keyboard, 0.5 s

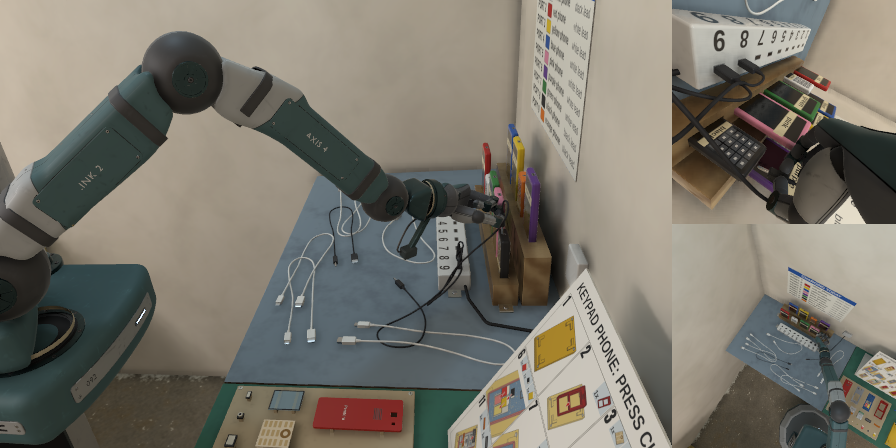R 250 453 833, 92 31 -26, 25 7 97, 0, tips 18 35 107, 19 55 109, 6 45 63. Base. Camera 606, -5 46 89, 99 11 0

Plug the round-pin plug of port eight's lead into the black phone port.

> a1 f5
